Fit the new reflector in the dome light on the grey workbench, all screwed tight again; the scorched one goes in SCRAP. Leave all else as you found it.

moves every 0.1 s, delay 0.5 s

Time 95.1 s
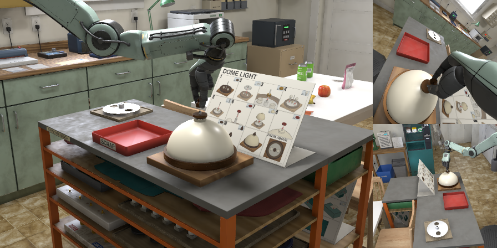C518 R511591600500600500475500597009t520537648i521576649m508554576r487552567e438541580

R487519532500513500500
R485525539500512500500
R485527541500511499500
R484527541501511499500
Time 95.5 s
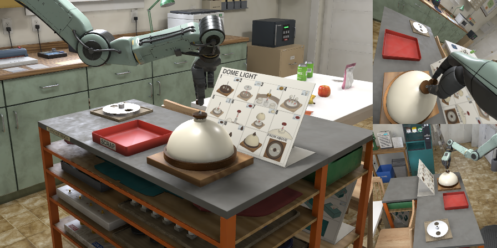C518 R511590600500600500502500600009t519537648i521576649m508554576r487552567e432548579

R484527540501511499500
R485528539500511500500
R485530538500511500500
R487535534500510499500
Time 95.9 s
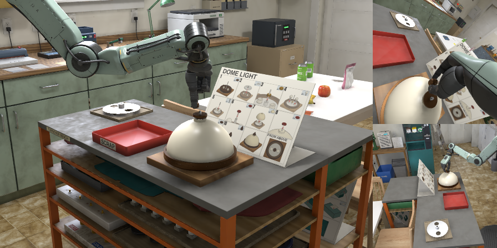C518 R506598614499600500519501598009t519537648i521576649m508554576r487552567e419558587

R489541529501509499500
R492545520501505499500
R495546511
R498539505
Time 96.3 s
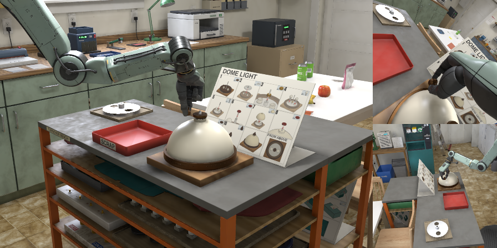C518 R498613634499600500538501593009t519537648i521576649m508554576r487552567e407564593

R500529502
R500515500
hold
hold
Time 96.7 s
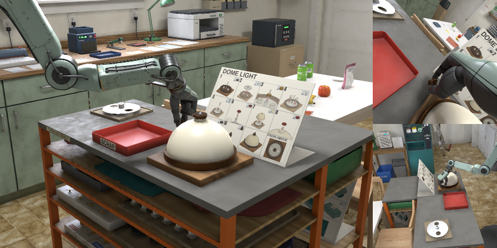C518 R494629643499600500545501589009t519537648i521576649m508554576r487552567e402566596

hold
R501504500
R501508500
R501507500
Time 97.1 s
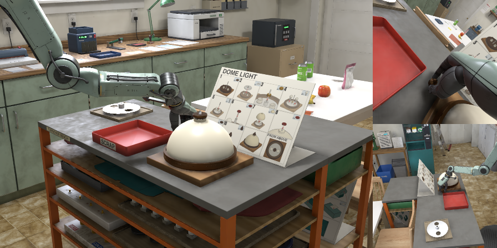C518 R494640644500600500545500589009t519537648i521576649m508554576r487552567e402566596

R500505500t501508498i501493498
Rt500503499i500498499
R500500500t500499500i500501500
hold
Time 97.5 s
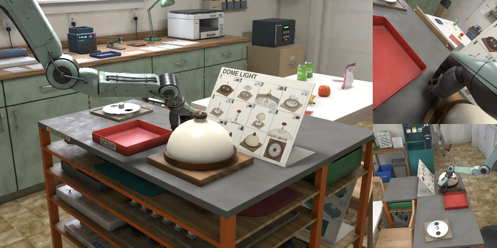C518 R494642644500600500545500589009t519537648i521576649m508554576r487552567e403566596

Rt500499500
Rt500499500i500501500
Rt500497500i499503500
Rt500496500i499504500
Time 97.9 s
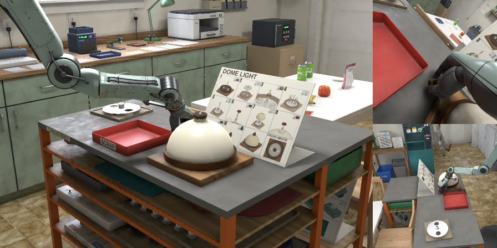C518 R494643644500600500545500589011t519536648i521577649m508554576r487552567e403566596

Rt500496500m500500501r500499501
Rm500499503r500499503
hold
R500499500
Rt501498500i500502500m500500502r500499502
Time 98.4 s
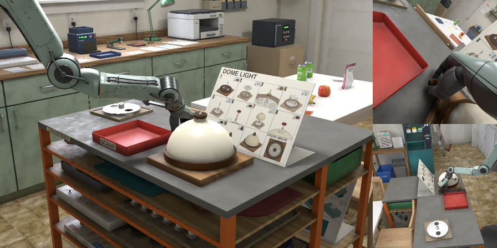C518 R494643644500600500545500589015t519533648i520580650m508554576r487552567e403566596

R500499500i500502500m500501504r500498505
Rt500497500m500500505r500499506
Ri500501500m500500505r500499506
Rm500501504r500499505
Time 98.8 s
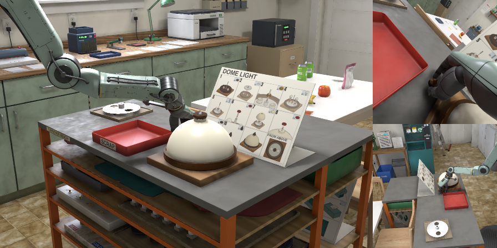C518 R494643644500600500545500589018t519530648i520582650m508553579r487551570e403566596

Rm500500503
Rm500500503r500500502
R500498500
R500486500m500500502
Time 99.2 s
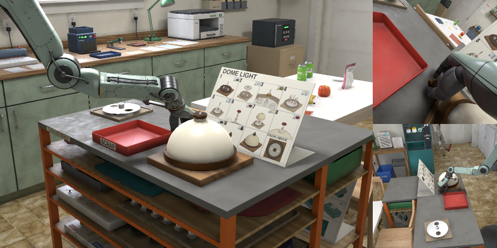C518 R494643644500600500545500589022t519528648i520584650m508553584r487549577e403566596

R500475500m500500502
R499473499
R499476499
R501486500
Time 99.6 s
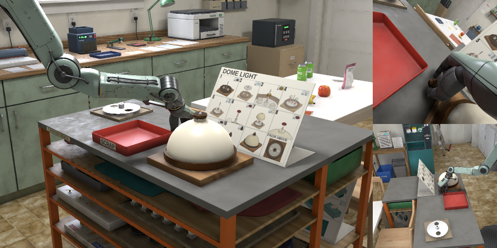C518 R494641644500600500545500589022t519527648i520584650m508553587r487548580e403566596

R501496501
hold
R500500500
Ri499501500
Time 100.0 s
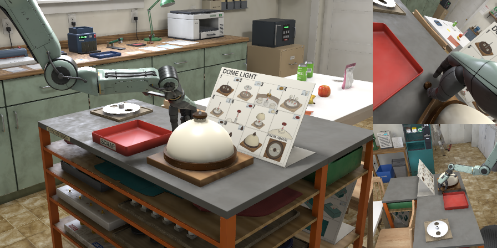C518 R494631643500600500545500589022t519527648i520584650m508553589r487548580e401567596

Rt500496502i499506502
Rt500484503i499519503
Rt500470501i500530500
Rt500466498i500532497
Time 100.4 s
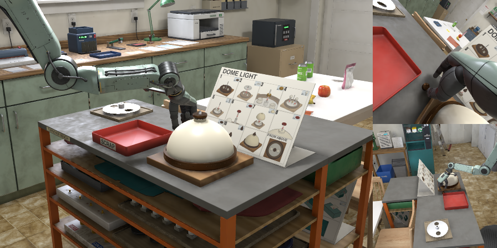C518 R494630644500600500545500589022t519527648i520584650m508553589r487548580e401567596

Rt501474497i501522496
Rt500486497
hold
hold
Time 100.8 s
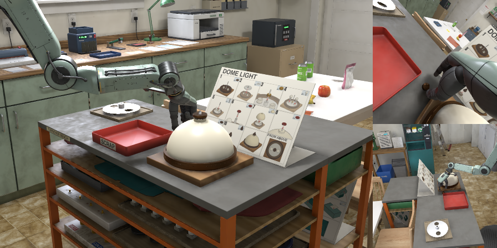C518 R494630643500600500545500589046t519513651i519603652m508553589r487548580e401567596

Ri500503499
hold
Rt500504501i499499500
R500491499t500508501i499495501
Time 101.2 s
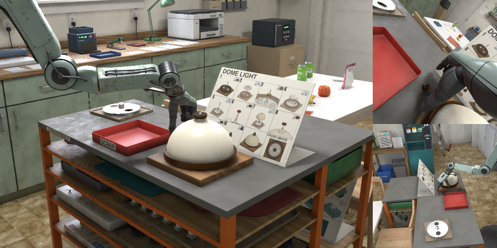C518 R494630643500600500545500589082t519487647i520623649m508553589r487548580e401567596

R501477498t501511501i500492501
R504467491500503500500t500512501i500492500
R507464481500508500500t500511500i500496498
R511468471500513501500t500511500i500498498
R514474463500516501500t500510499i500497499
R516478459500517500500t500510494i500494500
R516479458499517500500t501511486i500490496
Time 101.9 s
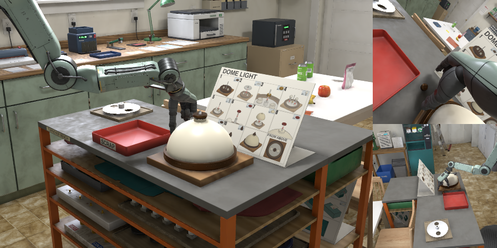C518 R495621642500600500547500588065t520498649i519612652m508553589r487548580e401567595

R516478457499517501500t501508486i500489490
R517478457499517500500
R516479458499517500500i501496492
R516478458500517500500t500501499i500499500
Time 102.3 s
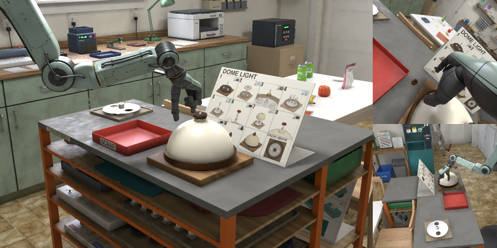C518 R500610629500600501563499577052t520509648i519608650m508553589r487548580e400567591

R513487466500514500500t498500500i501498495
R509500478499509500500t500501500
R505505489499505500500t500499500
R502503497t501500500i500500499
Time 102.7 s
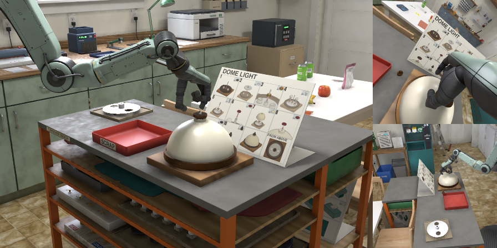C518 R508599607500600500583500555035t521519634i520595640m508553589r487548580e403566587

R500501500
hold
hold
hold
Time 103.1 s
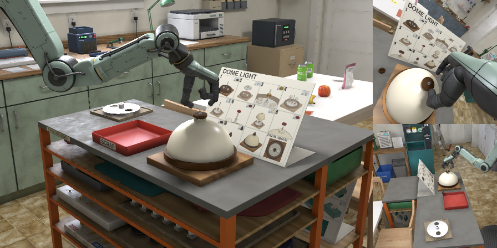C518 R512597596500600501591500542034t520520634i521593635m508553589r487548580e405565584

hold
R498509505
R497518508
R497520507
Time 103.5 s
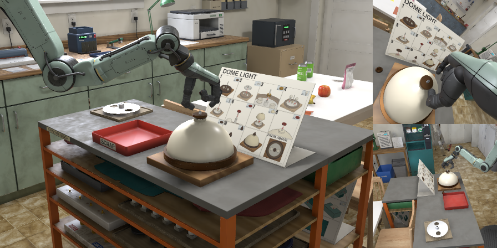C518 R512597596500600500591500541034t521520634i521593635m508553589r487548580e405565584

R498517503
R499510501
hold
R500500500
Rt501501497i501498497
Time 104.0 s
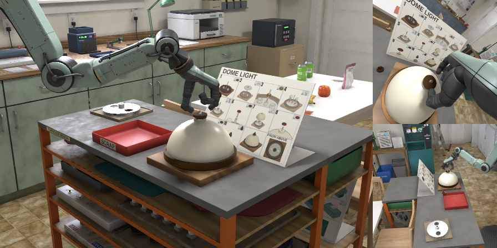C518 R512602598500600500591500541034t521520634i521593635m508553589r487548580e403566585

Rt501505495i501495495
Rt502508496i502492496
Rt501510498i501491498
Rt500500501i500499500r500500499
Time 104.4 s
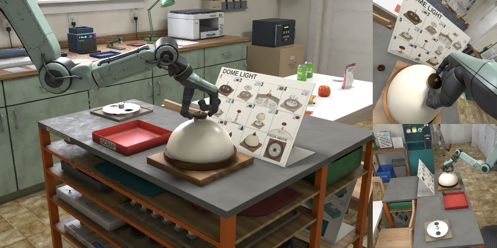C518 R511606599500600500591500541033t521520633i521592635m508553589r487548580e402567586

Rt499504501i500496499m500500497r500500497
Rt500508499i501492497m500500496r500500496
hold
Rt502513494i502488495m500500496r500500497
Ri502488496m500500496r500500497
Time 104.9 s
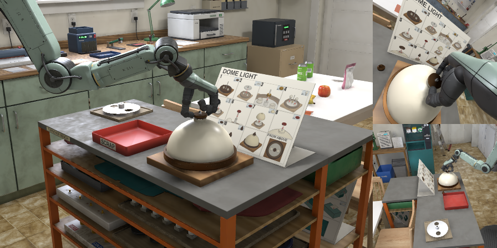C518 R511606599500600500591500541026t522525630i522587631m508553589r487549580e402567586

Rr500500497
Rm500500496r500500497
Rm500500496r500501497
R500497500
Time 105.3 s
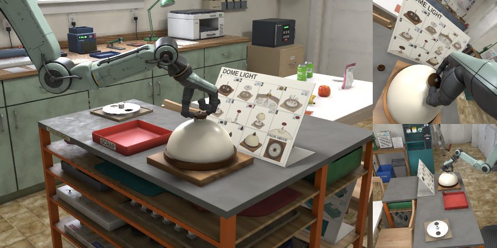C518 R511606599500600500591500541025t522526631i522586630m508553585r487549576e402567586

R499483501t500511497m500500497r500501497
R497470503
R487467513m500501498r500501498
R476473524
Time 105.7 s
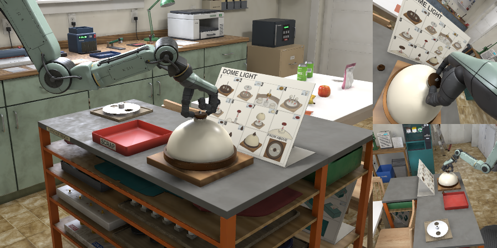C518 R511606599500600500591500541024t523527628i522586630m508553580r487549572e402567586

R467491532r499502499
R463509535
R462517536
R462519536500500501500
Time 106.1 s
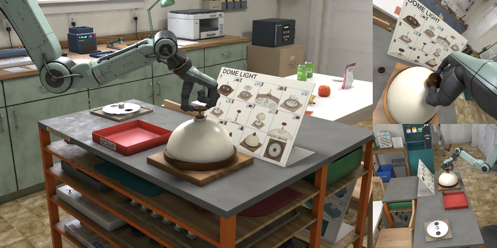C518 R509595601501600500591499541024t522527629i522586630m508553577r487550569e402567586

R463519536
R463518536
R463518536
R463518535
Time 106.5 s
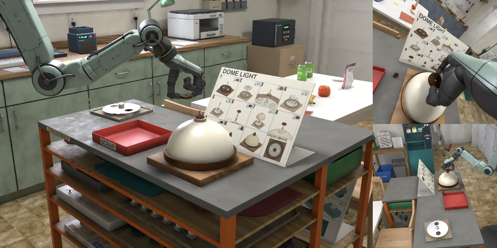C518 R496595614501600500591499541024t522527629i522586630m508554576r486552568e389571590

R463518535
R463518535
R464518535
R463518536
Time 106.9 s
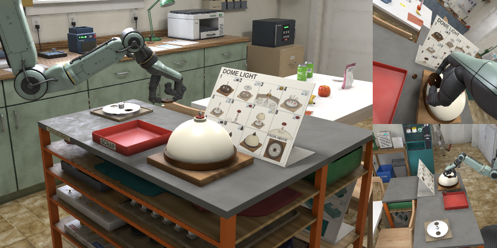C518 R477604632500600499591500541024t522527629i522586630m508554576r486552568e373574591

R463518536
R463518535
R463518535
R463518535
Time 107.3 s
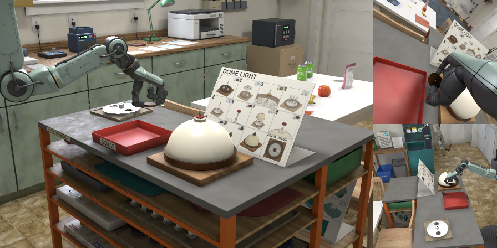C518 R460612648500600499591500541024t522527629i522586630m508554576r486552568e363574588

R464518535501501501500
R464518535
R464518536
R464519535
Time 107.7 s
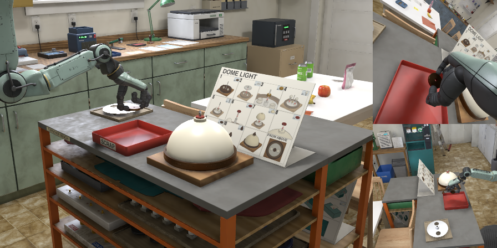C518 R443620664500600499591500541024t522527629i522586630m508554576r486552568e360574584

R467525532
R472531526
R484532516
R494528505
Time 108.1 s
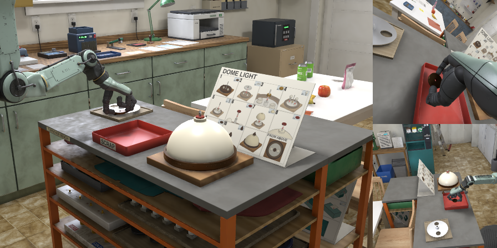C518 R429628678500600499592500540024t522527629i522586630m508554576r486552568e363574587

R499516500
hold
hold
R500500500
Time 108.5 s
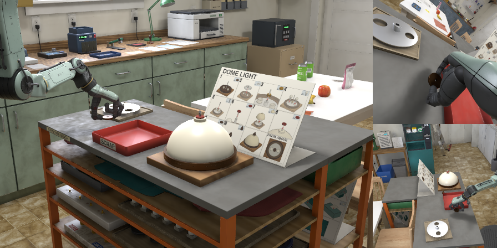C518 R415640691500600499592500540024t522527629i522586630m508554576r486552568e365574593

R500501500
R500504500
R500507500
R500506500
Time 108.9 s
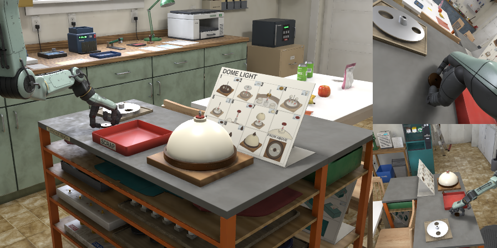C518 R415646691500600500592500540024t522527629i522586630m508554576r486552568e365574593

R500505500500500499500t501508498i502491497
R500502500t500503499i500497499
R500499500t500499500i500500501
Ri500501501
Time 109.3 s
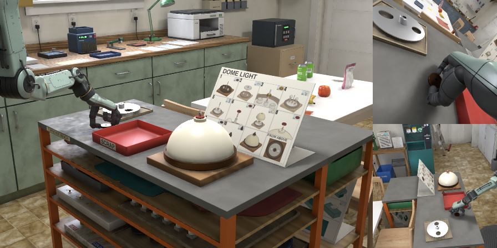C518 R414647691500600500592500540024t522527629i522586630m508554576r486552568e365574594

hold
Rt500499500i500501500
Rt499497501i499503500
Rt498494505i498506505m500499504r500498504
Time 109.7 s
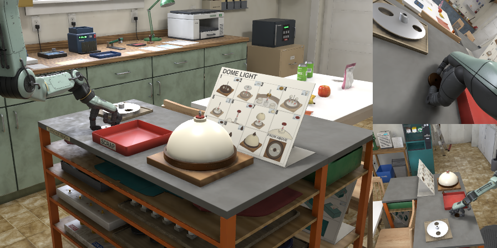C518 R414648691500600500592499540025t522526629i522587630m508554576r486552568e365574594

Rt497494506i498507506m500498508r501497507
Rt497497503m500498509r501497508
Rt498498502i499506504m500500508r500499507
Ri499505503m500501506r500500505
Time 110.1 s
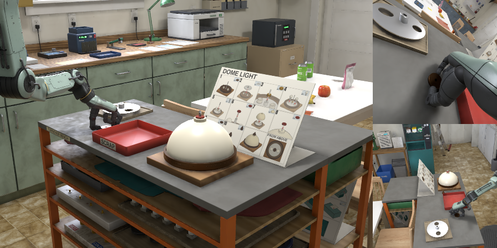C518 R415648691500600500592500540028t522524629i522588631m508554576r486552568e365574594

R500505498499500501500t499499501
R500505498i499506502r500500502
Rt502499501
R501503498t503501497i500502499
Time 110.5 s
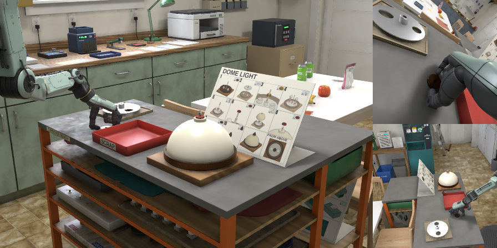C518 R415647692501600501592499540033t519520634i521592635m508552585r487549576e365574594

R501490498t503504495i501497495
R503475497
R510463491t501504497i501495496
R518460482i501496499
R527468473500501500500
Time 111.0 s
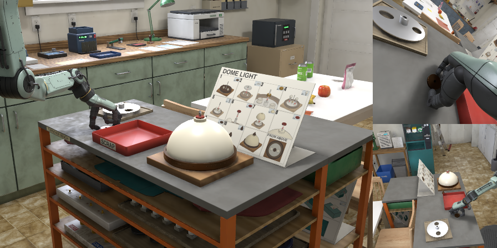C518 R414647692501600501591499540034t519520634i521593636m508553589r486549579e365574594

R534478467499502500500t500501500
R536484465499502500500t500500499
R536486465500502500500t501501500
R536486465500502499500
